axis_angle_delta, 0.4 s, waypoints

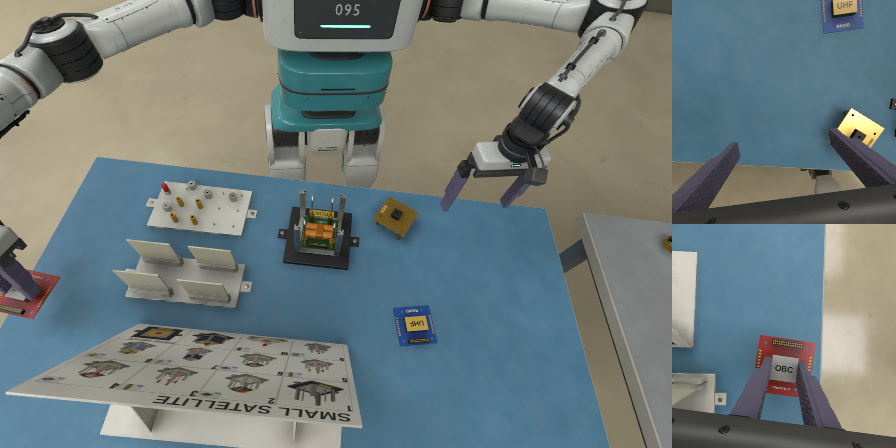R 552 -619 952, 17 -5 -98, -30 -95 0, 35. L 447 268 989, 0 0 -100, 0 -100 0, 128. Base. Camera 837 -136 1603, -50 13 -86, 12 99 8

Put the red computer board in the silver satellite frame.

right position: 0.2 0.1 -0.1; rotation: -0.43 0.90 0.09 0.4; gripper: 2.5
left position: 0.2 0.1 -0.1; rotation: -0.48 0.87 0.08 0.2
base: 0.3 0.0 0.1
